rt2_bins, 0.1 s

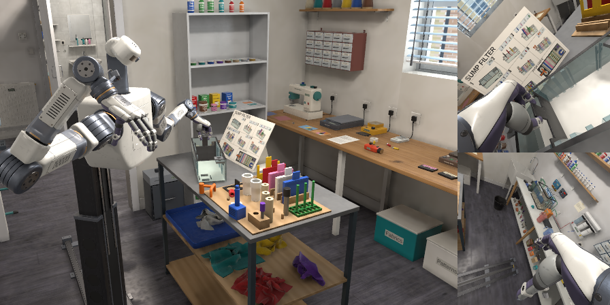R 320 -420 526, 0 0 -100, 100 0 0, 96, tips 15 -12 123, 21 106 124, 4 106 125, -13 107 122, -28 104 102. L 105 836 152, 0 1 -100, -91 -41 -1, 16, tips 14 -26 124, 15 -68 125, 6 -45 63, -10 -43 56, -22 -42 51. Base. Camera 852 -1395 869, -25 91 -33, 97 26 -1

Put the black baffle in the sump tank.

0 128 128 128 128 128 128 0 128 128 128 128 128 128 128 128 128 128 128 128 128 128 128 128 128 130 128 128 128 251 128 134 129 127 124 129 128 128 128 128 128 128 128 128 128 128 128 128
